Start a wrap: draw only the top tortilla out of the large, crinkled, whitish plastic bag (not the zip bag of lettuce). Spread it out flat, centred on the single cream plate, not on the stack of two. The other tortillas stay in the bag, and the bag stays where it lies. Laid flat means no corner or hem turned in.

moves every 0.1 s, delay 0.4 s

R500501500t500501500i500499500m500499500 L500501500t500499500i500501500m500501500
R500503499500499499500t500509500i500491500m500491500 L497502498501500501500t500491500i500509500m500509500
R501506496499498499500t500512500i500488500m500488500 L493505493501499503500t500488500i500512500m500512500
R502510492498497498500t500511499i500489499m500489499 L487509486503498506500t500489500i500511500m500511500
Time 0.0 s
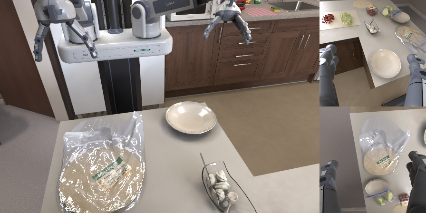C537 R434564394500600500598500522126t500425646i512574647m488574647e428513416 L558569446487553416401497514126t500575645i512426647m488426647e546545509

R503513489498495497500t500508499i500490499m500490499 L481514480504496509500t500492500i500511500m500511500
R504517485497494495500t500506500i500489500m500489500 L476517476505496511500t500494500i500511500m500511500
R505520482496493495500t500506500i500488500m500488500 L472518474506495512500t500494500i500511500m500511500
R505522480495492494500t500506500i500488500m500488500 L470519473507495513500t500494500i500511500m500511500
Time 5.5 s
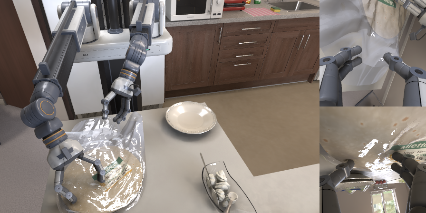C537 R448641340549578460571491570070t500456646i512543646m488543647e414590389 L455628403465572440444433452040t500529645i512472647m488472647e477582464

hold
R500503501
R500505501
R500506501
R500507501
hold
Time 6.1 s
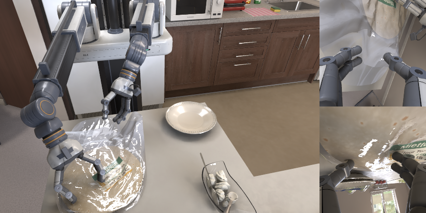C537 R448641340549578460571491570070t500456646i512543646m488543647e414590389 L455628403465572440444433452040t500529645i512472647m488472647e477582464

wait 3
L499509498
L498518495
Rt500499499i500499501 L495523491
L493520487
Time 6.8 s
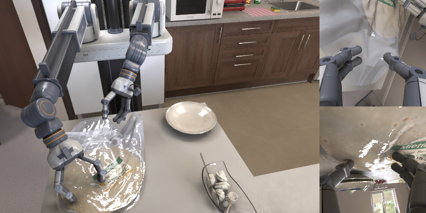C537 R448641340549577460571491570070t500456646i512543646m488543647e414590389 L455628403465572440444433452040t500529645i512472647m488472647e477582464

Rt500499500 L490514484
Ri500500501 L489507483
L489503483
L491502485
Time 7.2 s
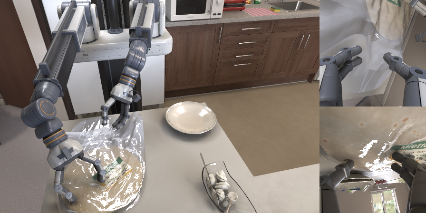C537 R448641340549577460571491570070t500456645i512543646m488543647e414590389 L454635401465572440444433452040t500529645i512472647m488472647e476586462

L494501490
hold
Rt500500501
hold
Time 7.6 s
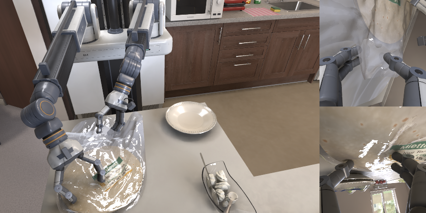C537 R448641340549577460571491570070t500456645i512543647m488543647e414590389 L450637394465572440444433452040t500529645i512472647m488472647e473589456

hold
hold
hold
L501502500
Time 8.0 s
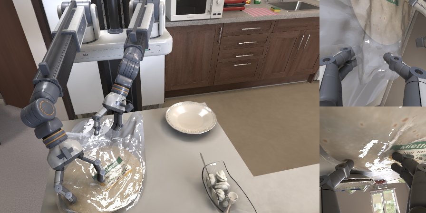C537 R448641340549577460571491570070t500456645i512543647m488543647e414590389 L449637392465572440444433452040t500529645i512472647m488472647e472589453

hold
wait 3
R500508500t500499500 Lt500499500i500502500m500502500
Ri500500499 Lt500495500i500506500m500506500
R501509500
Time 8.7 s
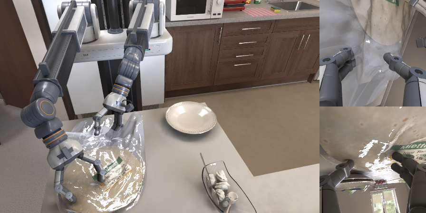C537 R448641340549577460571491569070t500456646i512543647m488543647e414590389 L449637392465572440444433452040t500529645i512472647m488472647e472589453

L499501499t500495500i500506500m500506500
Rt500499500i500500501 Lt500495500i500506500m500506500
Lt500496500i500506500m500506500
L500501499t500495500i500506500m500506500
R500509501t500499500 L500500499t500496501i500506500m500506500
Ri500500501 Lt500496500i500506499m500506499
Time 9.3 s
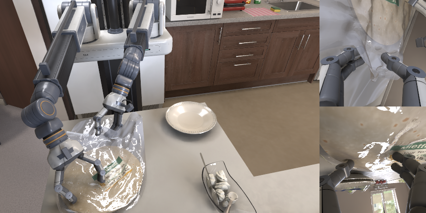C537 R448641340549577460572491569070t500456645i512543646m488543647e414590389 L449637392465572440444433452028t500523645i512478647m488478647e472589453

Lt500495500i500506500m500506500
L499501499t500494500i500506500m500505500
Lt500495500i500505500m500505500
Lt500495500i500506500m500506500
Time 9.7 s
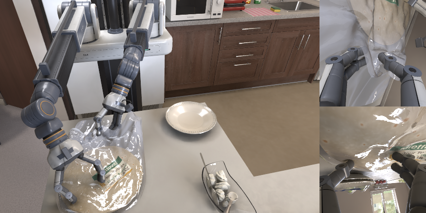C537 R448641340549577460571491569070t500456645i512543646m488543647e414590389 L449637392465572440444433452016t500518646i512484647m488486647e472589453

L500501499t500495500i500506500m500505500
Lt500495500i500506500m500505500
L500500499t500495500i500507500m500506500
Ri500500501 Lt500494499i500506499m500506499
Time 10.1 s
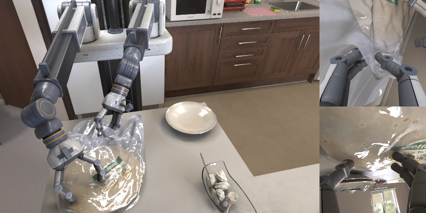C537 R448641340549577460571491569070t500456645i512543646m488543647e414590389 L449637392465572440444433452005t500512646i512490647m488491647e472589453

L501499498t500493497i500507497m500506497
L505494495503498501500t500481490i500516492m500515492
L510488491506497502500t500472483i500523487m500522487
Rt500499501 L515482484508495502500t500470481i500525486m500524486
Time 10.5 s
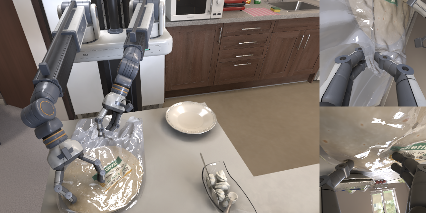C537 R448641340549577460571491570070t500456645i512543646m488543647e414590389 L449636392465572440444433452000t500509647i512495648m488495648e472589452

L518481478509495501500
L518485472510497499500
L516490467509499497500i500522487
L514498463508500495500t500474483
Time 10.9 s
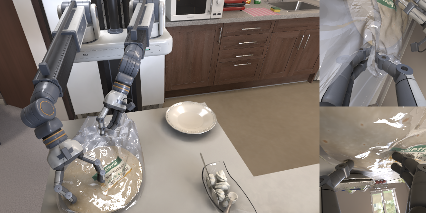C537 R448641340549577460571491570070t500456645i512543647m488543647e414590389 L451633389465575443446434447000t500506645i512498647m488497647e473586450

Ri500500501 L513504463507501495500
Rt500499500 L510507468505502496500
L508508475504503497500
L504507486
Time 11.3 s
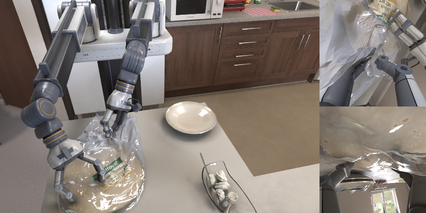C537 R448641340549577460571491569070t500456646i512543647m488543647e414590389 L459627378469582452447443437000t500505645i512499647m488497647e477577435

L502504494
L500502499
hold
hold
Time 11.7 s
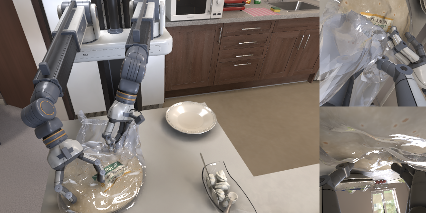C537 R448641340549577460572491569070t500456646i512543647m488543647e414590389 L463629367472587459443450435000t500505645i512499647m488497647e479576419

hold
Rt500498500
hold
Lt500475484i500521488m500522488
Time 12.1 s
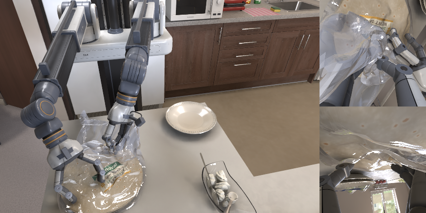C537 R448641340549577460571491569070t500456645i512543647m488543647e414590389 L463629367472587459443450435000t500505645i512499647m488497647e479576417

Ri500501500 Lt500489492i500506494m500508494
Ri500501500 Lt500515500i500481500m500483500
Lt500528501i500471500m500473500
Lt500530502i500471501m500465500
Lt500531500i500470499m500477500
Lt500525499i500477498
Lt500522499i500483498
Lm500499500
Lt500497501i500504501m500503500
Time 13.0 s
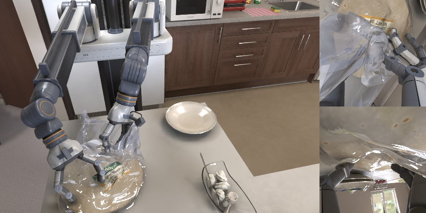C537 R448641340549577460571491569070t500456645i512543647m488543647e414590389 L463629367472587459443451435023t500521645i512480646m488480647e480576417

L500499500500501500500t500479500i500516501m500510499
L503492503500505498500t500467496i500524499m500518497
L505484506500509495500t500468491i500525496m500521495
L506479508501513493500t500480494i500518497m500516496
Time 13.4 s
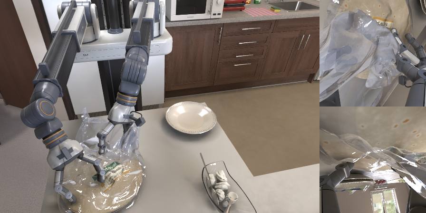C537 R448641340549577460571491569070t500456645i512543647m488543647e414590389 L463629367472587459443451435072t500547644i512453645m488463646e479576417

L505478509501516492500t500494500i500509500m500508500
Ri500500501 L503486509501518492500t500501503i500502501m500504501
L499494507500518491500t500502503i500500502m500501502
L496500506500518491500t500503503
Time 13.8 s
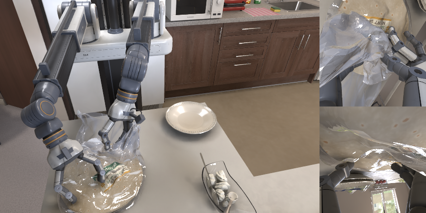C537 R448641340549577460571491569070t500456645i512543646m488543647e414590389 L464626368472588460437452439024t500518641i512475644m488479644e480573417

L496501506501518491500t500512503i500493502m500489502
L496502506501518491500t500520503i500485502m500481502
L496502505501518491500t500520501i500483501m500480501
Ri500501500 L495501506501518492500
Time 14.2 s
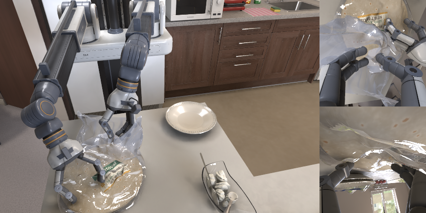C537 R448641340549577460571491569070t500456645i512543647m488543647e414590389 L465619372474591468420461455014t500514642i512482644m488485644e480565416

Ri500501500 L496501506501518492500t500506500m500493500
Rt500498501i500501500 L496501506500518491500
Ri500500501 L496502506500518491500
L495502506501518491500
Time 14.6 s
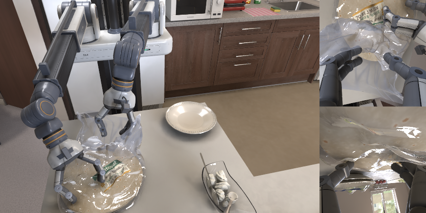C537 R448641340549577460571491569070t500456645i512543647m488543647e414590389 L463619374479594475407473477045t500532646i512469647m488470647e476564415

L496502506501518491500
L496501506501518492500
L496501506500517492500
Rt500498500 L496501504500514493500
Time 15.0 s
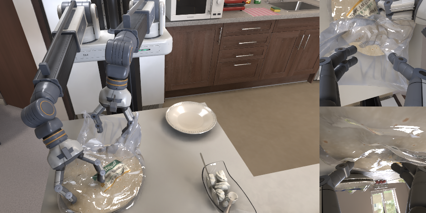C537 R448641340549577460571491569070t500456646i512543646m488543647e414590389 L462619377484597479401483498057t500538645i512463647m488463646e472563414

L497502503500510495500
L499502501501505497500
hold
L500501500500500500500
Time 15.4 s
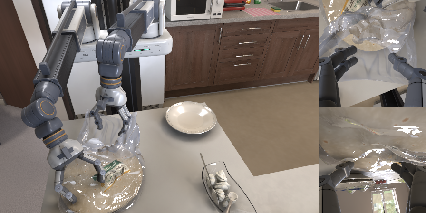C537 R448641340549577460572491569070t500456646i512543647m488543647e414590389 L460619380492598484403496526058t500538645i512463647m488463646e467562414

L500501500
Rt500498500
Ri500501500
hold
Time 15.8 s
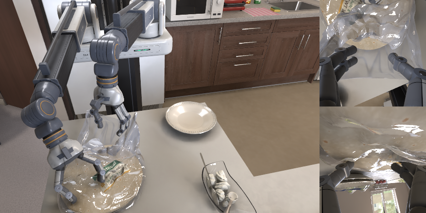C537 R448641340549577460571491569070t500456646i512543647m488543647e414590389 L459620380495599485406501535058t500538645i512463647m488463646e464562414

L501504501
L505512504500496498500
L509521506501494497500
L511530506501495497500
L512535503501499498500
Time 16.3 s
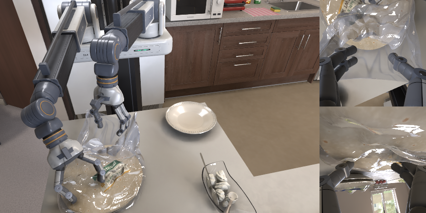C537 R448641340549577460571491569070t500456646i512543646m488543647e414590389 L459620381495599485406500534058t500538645i512463647m488463646e465562414

L511535498502503498500
L507530491503506499500
L500520484504505499500
Ri500500501 L495512481504502499500
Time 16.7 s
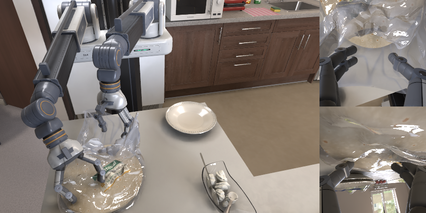C537 R448641340549577460572491569070t500456645i512543646m488543647e414590389 L462626383499599486404503529058t500538645i512463647m488463646e465567416

L494508484503500499500
L496509489
L498510493501500500500
Rt500498500i500501501 L499510496
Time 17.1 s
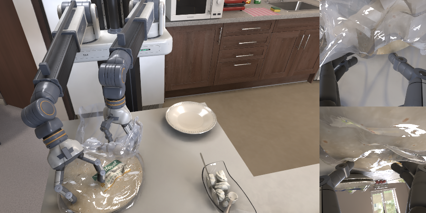C537 R448641340549577460572491569070t500456645i512543646m488543647e414590389 L465638380500599490406503535057t500538645i512463647m488464646e467577411

R500509500 L499509497m500498501
hold
hold
Ri500502501 Lm500497501
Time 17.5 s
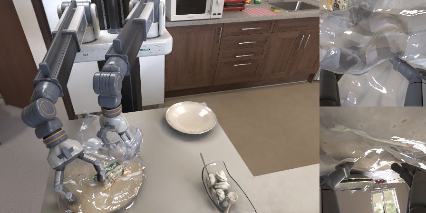C537 R448641340549577460572491569070t500456645i512542646m488543647e414590389 L464640375501600493406503534057t500538645i512463647m488464646e465579404

hold
Rt500499500 Lt500501501m500497502
R500507500 L500508499t500495500i500506500m500505501
R499500501 L500510499t500488500i500512500m500512500
R497490502500499501500 L500511499i500512500m500512500
R495478503i500503500 Lt500498500i500501500m500502500
R491470504500498501500t500501500i500500499 L500511500500500499500t500486497i500508498m500512498
R483469506499495501500 Lt500475492i500516495m500521495
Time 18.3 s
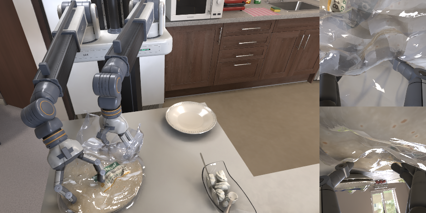C537 R448641340549577460571491569070t500455645i512542647m488543647e414590389 L463640375501600493406503535055t500537645i512464647m488464646e465579404

R475472509499492501500 Lt500469489i500521493m500526493
R469474511499489502500 L500510501t500476491i500517495m500525494
R465475513499488503500 Lt500487496i500511497m500518496
R464476513499487503500 Lt500498502i500503501m500509500
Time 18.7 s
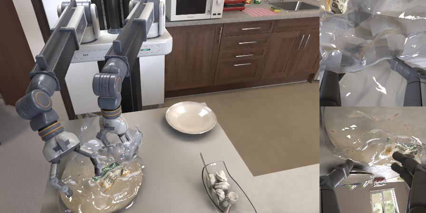C537 R446633341549578461570492570072t500455645i512544647m488543647e412583390 L463640375501600493406503535045t500532645i512473646m488467646e465579404

R464477513499487502500 L498505502500500500500t500503504i500498503m500504502
R463477513499487502500 Lt500506505i500495504m500501503
R464477513499487503500 L498506501t500506504i500494504m500500502
R465478513499488503500 Lt500506504m500499502
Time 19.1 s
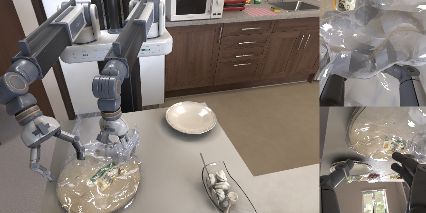C537 R434622345552579466560495580071t500456645i512543647m488543647e401573391 L464642375502600493406504535000t500504636i512494640m488487641e464580404

R469481511499489503500 L499507501t500507504i500494503
R476486508500491502500 L499507501500500500500m500498502
R484490505500494501500 Lt500507504i500494503
R493496503 L499508501t500507504m500498502
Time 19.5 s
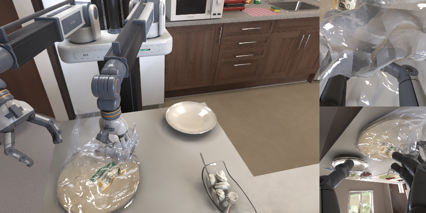C537 R419612351554580474545498589071t500456645i512543647m488543647e387564392 L464642375503600493406505535000t500507640i512494642m488488644e464580404

R497500501500499500500 Lt500508504i500494503
hold
hold
hold
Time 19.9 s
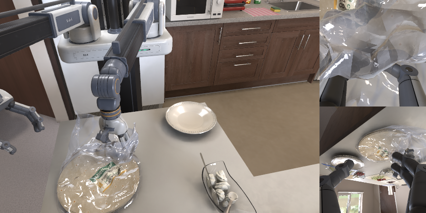C537 R409605354555581480534500594071t500456645i512543647m488543647e378558391 L464641375503600492406505535000t500508641i512493643m488488644e464580404

hold
hold
R501503499
hold
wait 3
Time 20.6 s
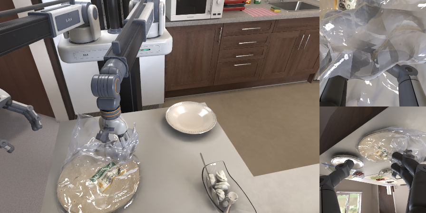C537 R408605355555581481533500595071t500456645i512543647m488543647e377557391 L464641375503600492406505535000t500508642i512493643m488488645e464580404

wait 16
Lt500501501i500500501m500503500
Lt500492497i500507498m500510497
Lt500484491i500513494m500517493
Lt500483490i500514494m500518492
Lt500485492m500518493
hold
hold
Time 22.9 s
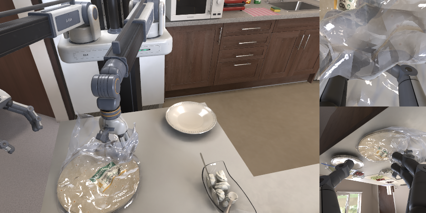C537 R408605354555581481533500595071t500456645i512543647m488543647e377558391 L464641375503600492406505535000t500506641i512495643m488489644e464580404

Li500510495
Lt500485491m500518493
hold
hold
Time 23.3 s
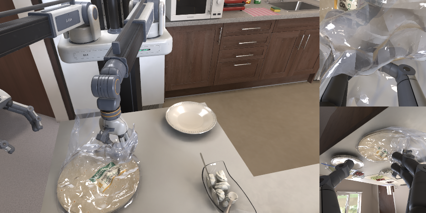C537 R408605354555581481533500595071t500456645i512543647m488543647e377558391 L464642375503600492406506535000t500503640i512499642m488491644e464580404

hold
hold
Li500510495
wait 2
L498507501
L498505501
L498503501
L499501501
L499499502t500484491i500511494m500518492
L499498502
L499496503
L500494504t500485491i500512494m500516492
L500492508i500513494m500510495
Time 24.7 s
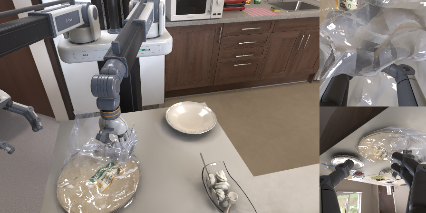C537 R408605354555581481533500595071t500456645i512543647m488543647e377558391 L464641375503600493406505535000t500502640i512500642m488493644e464580404

L500490511m500510495
L500489515t500485491i500514493
L501490518
L501493516m500510495
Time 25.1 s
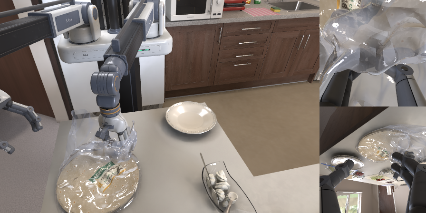C537 R408605354555581481533500595071t500456645i512543647m488543647e377558391 L463639376503600493406505535000t500500640i512499643m488501641e464578405

Li500514493
Lm500511495
Lt500484490i500515492m500511494
hold
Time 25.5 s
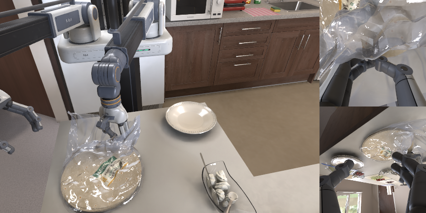C537 R408605354555581481533500595071t500456645i512543647m488543647e377558391 L463635382503600493406505535000t500500640i512499643m488501642e464574410

hold
Lm500511494
hold
R506504500500502500500 Lt500490493i500509495m500505496
R514509498500505499500 Lt500512502i500488502m500485503
R525517495501509498500 Lt500529505i500470504m500466505
R535523492501513497500 Lt500541505i500464503m500460504
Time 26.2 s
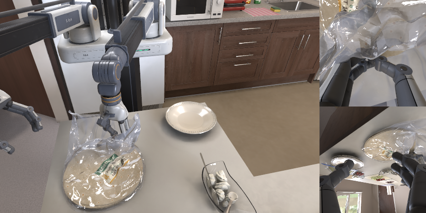C537 R408605354555581481533500595071t500456645i512543647m488543647e377558391 L463634383503600493406505535000t500500641i512499643m488502642e464574412

R542528490501515497500 Li500468501
R544529490501516497500 Li500480499m500483499
R544529490502516497500 L501500502i500492500m500493500
R544529490502516497500 L502499504499499501500i500499500m500497500
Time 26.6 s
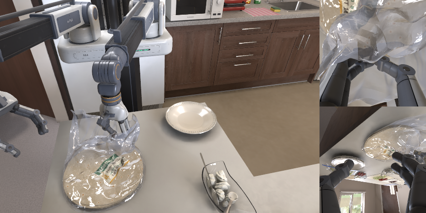C537 R413609353555580478539499592071t500456645i512543647m488543647e382561392 L463634383503600493406505535003t500510642i512489645m488489645e464574412

R541530491501515497500 L503497507
R536530492500512498500 L503496509498499501500
R527531494500508498500 L503495509498499502500
R519531495500504499500 L504495509498498502500
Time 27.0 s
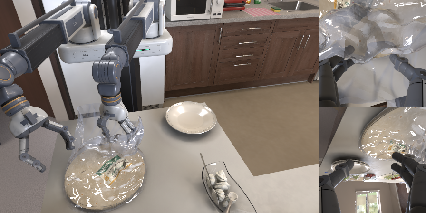C537 R430620349552579468558495582071t500456645i512543647m488543647e398571394 L463634383503600493406505535065t500541645i512458647m488460646e464574412

R512528497 L503493507
R506521498 L502492506498499501500
R503514499 L502490503
R501511500 L501490502
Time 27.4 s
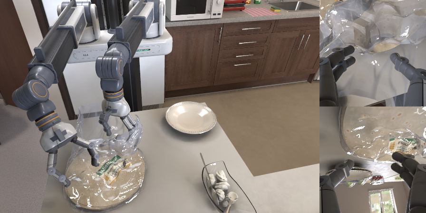C537 R445632346549578461570492571071t500456645i512543647m488543647e412582394 L464633386501600490406504533066t500542645i512459647m488459647e466572417

R500508501 L500490500499500500500
R500507501 L500490499
L500490499499500500500
Ri500499501 L500491499499500500500
